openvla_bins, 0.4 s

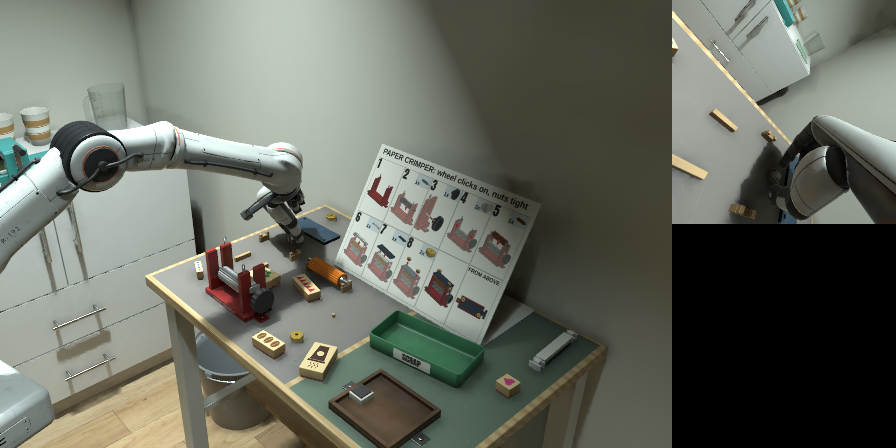R -106 21 1661, 36 70 62, -52 -40 76, 18, tips 22 39 177, 22 94 178, 9 61 105, -14 57 94, -30 56 84. Base. Camera 831, 0 -88 -47

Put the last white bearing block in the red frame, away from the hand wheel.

128 134 131 128 128 128 33 128 128 128 128 128 128 128 128 128 128 128 128 128 128 128 128 128 128
